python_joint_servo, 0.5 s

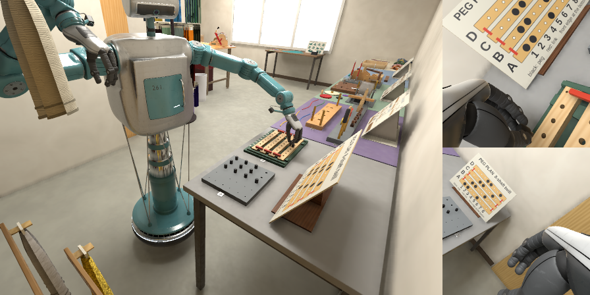R joints 70 75 -15 127 -84 103 -150, 356 -330 433, 0 0 -100, 95 30 0, 33, tips 15 23 124, 24 71 125, 6 70 125. L joints 71 55 -85 63 86 -33 -2, 596 430 69, 1 -1 -100, -99 16 -1, 7, tips 16 -37 125, 24 -59 125, 7 -58 126. Torso joints 358. Base. Camera 1042 -542 595, -60 62 -50, 70 71 4
right.servo_j([1.217, 1.304, -0.256, 2.209, -1.471, 1.794, -2.613])
right.gripper.move(0.033)
right.move_thumb(0.015, 0.023, 0.124)
right.move_index(0.024, 0.071, 0.125)
right.move_middle(0.006, 0.070, 0.125)
left.servo_j([1.233, 0.961, -1.482, 1.094, 1.509, -0.576, -0.042])
left.gripper.move(0.007)
left.move_thumb(0.016, -0.037, 0.125)
left.move_index(0.024, -0.059, 0.125)
left.move_middle(0.007, -0.058, 0.126)
torso.move(0.358)
base.move(0.000, 0.000, 0.000)

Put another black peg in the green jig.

right.servo_j([1.218, 1.303, -0.257, 2.209, -1.472, 1.795, -2.613])
left.servo_j([1.187, 0.947, -1.437, 1.000, 1.604, -0.568, -0.193])
left.gripper.move(0.000)
left.move_thumb(0.016, -0.050, 0.121)
left.move_index(0.023, -0.053, 0.123)
left.move_middle(0.006, -0.051, 0.123)
